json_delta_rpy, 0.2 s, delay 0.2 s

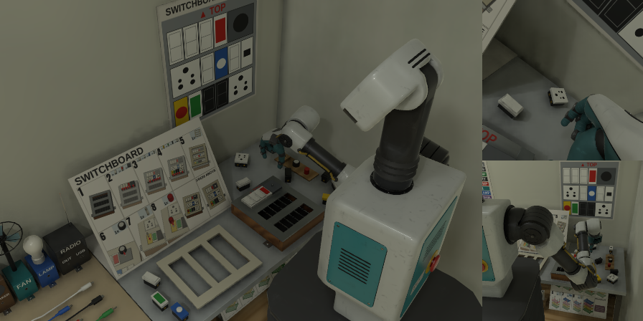R 504 -383 90, -1 0 -100, 99 -15 -1, 35, tips 15 12 125, 15 81 126, 6 43 74, -10 40 66, -21 39 60. Base. Camera -187 604 1051, 50 -60 -63, -77 -64 0

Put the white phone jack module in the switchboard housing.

{"arm": {"position": {"x": 28.5, "y": -36.1, "z": -0.6}, "rotation": {"roll": 0.0, "pitch": 0.1, "yaw": -0.7}}}
